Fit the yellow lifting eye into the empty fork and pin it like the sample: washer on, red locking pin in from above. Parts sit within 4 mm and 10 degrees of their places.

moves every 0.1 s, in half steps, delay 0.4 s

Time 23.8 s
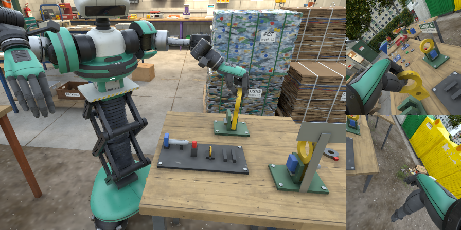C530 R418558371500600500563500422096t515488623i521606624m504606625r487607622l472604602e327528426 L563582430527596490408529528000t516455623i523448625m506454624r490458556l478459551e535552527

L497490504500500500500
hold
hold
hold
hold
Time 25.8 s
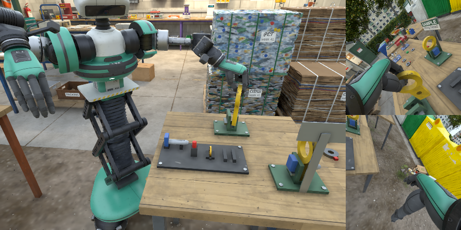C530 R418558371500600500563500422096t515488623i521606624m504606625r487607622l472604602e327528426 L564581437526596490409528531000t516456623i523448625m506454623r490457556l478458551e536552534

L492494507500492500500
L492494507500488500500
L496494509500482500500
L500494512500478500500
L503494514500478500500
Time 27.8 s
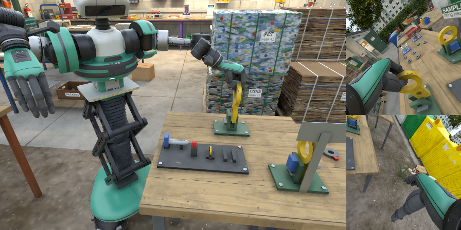C530 R418558371500600500563500422096t515488623i521606624m504606625r487607622l472604602e327528426 L565583445528596496405528509000t516456623i523448625m506454623r490457556l478458551e536553534

L498516522e501504522
L498520513
L497526506
L496530502
L498528501
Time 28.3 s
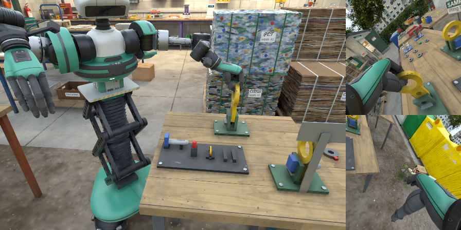C530 R418558371500600500563500422096t515488623i521606624m504606625r487607622l472604602e327528426 L565586452529595496405530508000t516456623i523448625m506454623r490457556l478458551e537553541

L498524501
L496516502
L496508502
L496500502
Lt498477489
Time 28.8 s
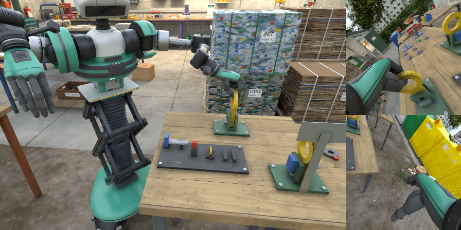C530 R418558371500600500563500422096t515488623i521606624m504606625r487607622l472604602e327528426 L566595453529596496405530508000t516456623i523448624m506454623r490457556l478458551e536556542

L498498501
Li496515493
L500504500t498482492i497511495m499508495
Lt499494497i501505498m500503498
L499504503502500499500t500501500i504501500m500499500
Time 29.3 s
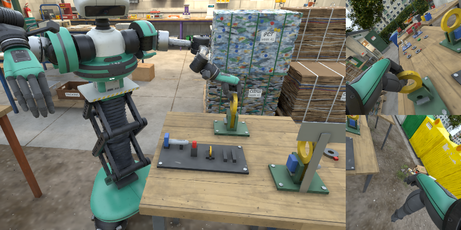C530 R417558371500600500563500422096t515488623i521606624m504606625r487607622l472604602e327528426 L565598453530595496405530508000t516455623i523448625m506454623r490457556l478458551e536557542

L499504503i501500500m500499500
Lt499502500i501499500m500498500
Lt499502500i500498500m500498500
Lt499506500i500494499m500492500r500501501l500501501
Lt498514501i501489500m501485501l500501504
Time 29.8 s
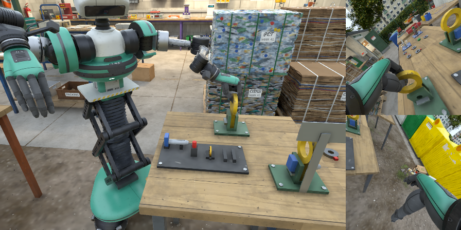C530 R417558371500600500563500422096t515488623i521606624m504606625r487607622l472604602e327528426 L565598453529595496405530508000t516456623i522447625m506454624r490457556l478458551e536558542

Lt498519502i501484501m500481502r500502506l500501503
Lt499521501i500482501m500482501r500501504l501501505
L500496500t500513500i500489500m500485500r500502506l501501504
L500478500t500507500m500491500r500501505l501501504
L498456501i500499500
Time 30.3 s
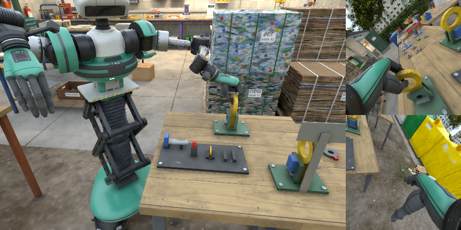C530 R417558371500600500563500422096t515488623i521606624m504606625r487607622l472604602e327528426 L565599454530595496405530508006t516463623i523440625m506445624r490458557l478459552e536558542

L495440498e502476499
L489436497r500500501e502474495
L482444492
L477462492
L485480493
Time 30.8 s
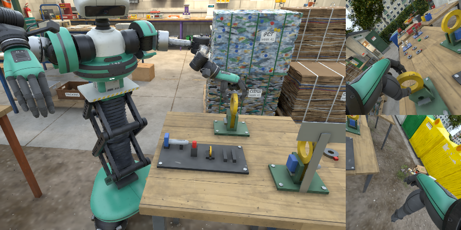C530 R417558371500600500563500422096t515488623i521606624m504606625r487607622l472604602e327528426 L565594453530595496405530508045t515483624i524423625m506423625r490460565l478461559e536557542

hold
hold
L501500502
hold
hold
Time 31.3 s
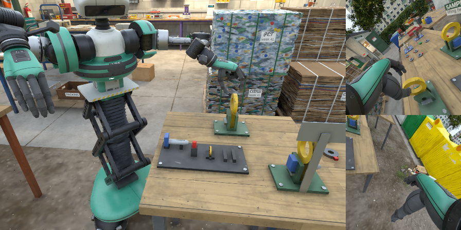C530 R417558371500600500563500422096t515488623i521606624m504606625r487607622l472604602e327528426 L561583452530595496405530508045t515484624i524423626m506423625r490460566l478461559e536552540

hold
L503502501
hold
hold
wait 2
Lt500503501i499495501m500504498
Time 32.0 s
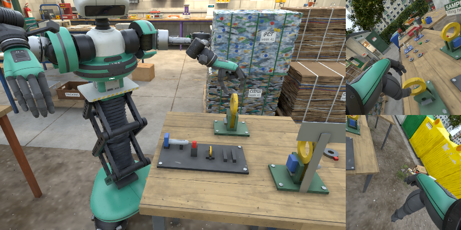C530 R417558371500600500563500422096t515488623i521606624m504606625r487607622l472604602e327528426 L562583452530595496405530508045t515484624i524423626m506423625r490460566l478461559e536552540

Lt500512501i497486501m499520488
Lt500521500i495478500m499528472
Lt500523498i494479498m500526459
Lt500517498i494487497m501512465
Lm501504483
Lm500501494
Lm500500496
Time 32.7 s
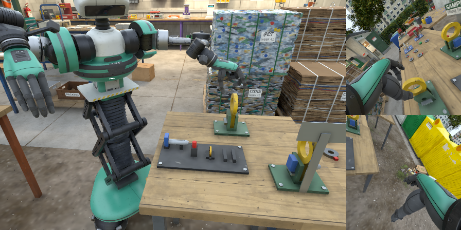C530 R417558371500600500563500422096t515488623i521606624m504606625r487607622l472604602e327528426 L562583452530595496405530508059t515500625i520403627m505449603r490460566l478461559e536552540

L497500499500502500500t500494501i500503501m500500497
L487500493502508499500t500488501i500508501
L475500488505514497500t500485501i500512501
L460500481510524497500t500487500i500512500
L448500476513530495500t500488500i500512500
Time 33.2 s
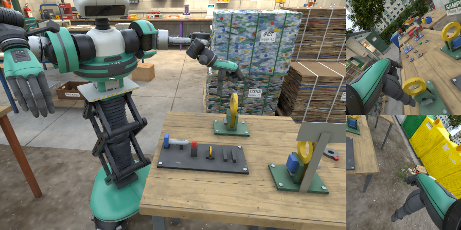C530 R417558371500600500563500422096t515488623i521606624m504606625r487607622l472604602e327528426 L562583452530595496405530508071t515512623i515395624m506456575r490460566l478461559e536552540

L442502473515534494500t500493500i500506500
L441502471515536494500t500496500i500506500e499492487
L440502469515536494500t500496500i500503500e499490482
L441502471515536494500t500491500i500508500m500500498r500500499l500500499
L441502471516536496500t500499500i500503500m500500499r500500501l501500500
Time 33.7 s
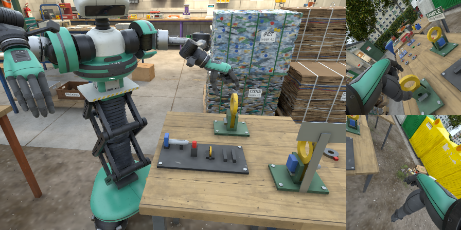C530 R417558371500600500563500422096t515488623i521606624m504606625r487607622l472604602e327528426 L553583448532595498409532528041t515491624i515413625m506457575r490460566l478461559e536552538

L441502471516536496500t500503500i500499500m500500501r500500501
L439502472515536494500i500497500m500500501l500500501
L440502474515536494500
L442502473515536494500e495490473
L442504473515534494500e495488473
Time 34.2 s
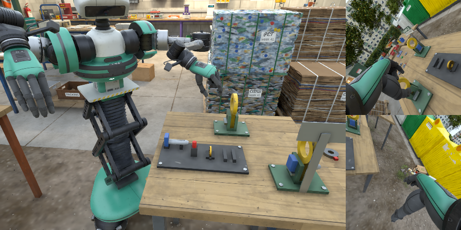C530 R417558371500600500563500422096t515488623i521606624m504606625r487607622l472604602e327528426 L538584440537593500425530559032t515485624i515420625m506457573r490460566l479461559e536551534

L441508471515534494500e494492472
L442512473514534497500
L444518473514534497500
L444522473513534495500
L444526473513534495500
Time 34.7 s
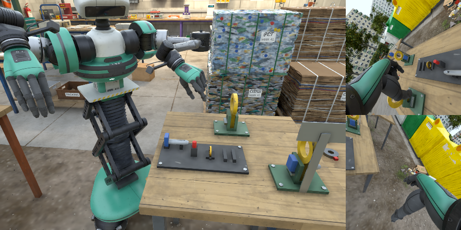C530 R417558371500600500563500422096t515488623i521606624m504606625r487607622l472604602e327528426 L522585433542591500449523583036t515489624i515418625m506457574r490460566l478461560e535550527

L445532475513534495500
L448540476513532495500
L448548476513532495500e484508467
L448558476513530495500e484510467
L452562479511528496500
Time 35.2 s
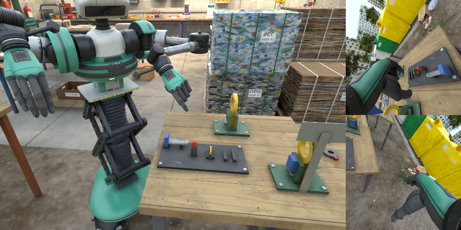C530 R417558371500600500563500422096t515488623i521606624m504606625r487607622l472604602e327528426 L508590426546589498478513597036t515489624i515418625m506457574r490460566l478461560e532550519

L463556482510524497500
L474540487506518499500
L485522494
L496508500500502500500
hold
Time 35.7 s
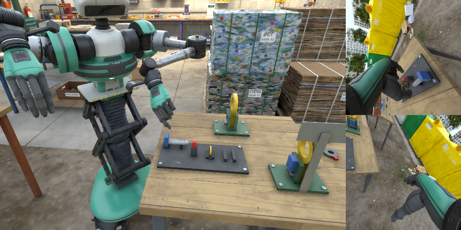C530 R417558371500600500563500422096t515488623i521606624m504606625r487607622l472604602e327528426 L495604420549587496505502600037t515489624i515418625m506457574r490460566l478461560e529553511

hold
hold
L500520500t500496500i500503500
L501540502t500494500i500505500
L503550501499500498500i500505500
L503544501t500496500i500505500
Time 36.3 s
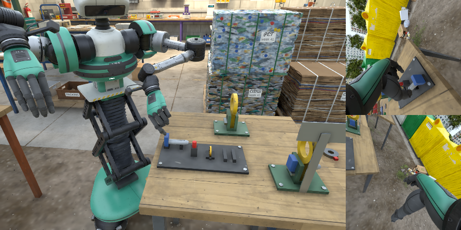C530 R417558371500600500563500422096t515488623i521606624m504606625r487607622l472604602e327528426 L493608418549587495511500599037t515489624i515418625m506457574r490460566l478461560e527555508

L501528502t500496500i500505500
L499510503500502500500i500505500
Lt500496500i500505500e502492499
L500498500t500496500i500505500
Lt500496500i500505500
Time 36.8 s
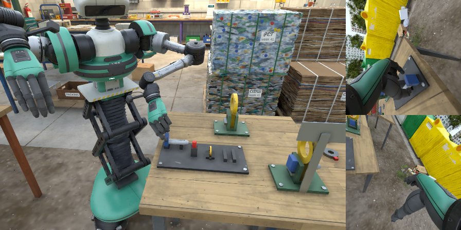C530 R417558371500600500563500422096t515488623i521606624m504606625r487607622l472604602e327528426 L493617418550586495511500599028t515483624i515423625m506457574r490460566l478461560e527560508

Lt500496500i500505500
Lt500499500i499500500
Lt500489497i501511497m500500499r500500498l501500499
Lt501477493i503523492m500500497r500500497l501500497
Lt503468488i505532487r500500497
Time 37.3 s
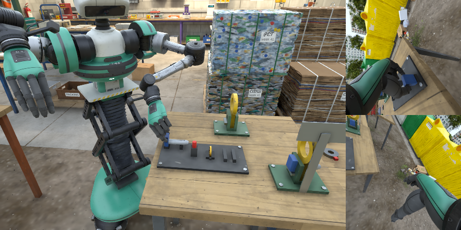C530 R417558371500600500563500422096t515488623i521606624m504606625r487607622l472604602e327528426 L493619419550587494511500599019t515478625i515430626m506457574r490460566l478461560e527560508

Lt503469489m500500497r500500497l501500497
Lm500500497r500500497
Lm500500497r500500497l501499498
Li501531487m500500497r500500497l500500498
L498498501
L500482500t505469488m500500497r500499497l500500498
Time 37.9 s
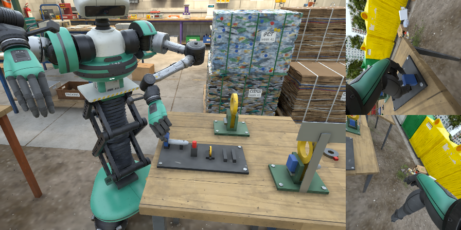C530 R417558371500600500563500422096t515488623i521606624m504606625r487607622l472604602e327528426 L493618419550586494511500599015t515475624i518432625m506457571r490460563l479461557e527560509

L503460501
L506436506t506469488m500500497l500499498
L512428518
L533444544t505469489m500499498r500499499l500499499e525470550
L557472567e534482582
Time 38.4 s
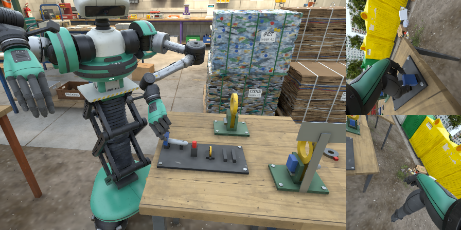C530 R417558371500600500563500422096t515488623i521606624m504606625r487607622l472604602e327528426 L493616419550587494511500599015t514475624i518432625m506456566r490460558l479461553e527559509

L570492582e535490606
L573500588r499499499l500499499e528496614
L573502588e520494619
L572502586e509494620
L571502584e498494622
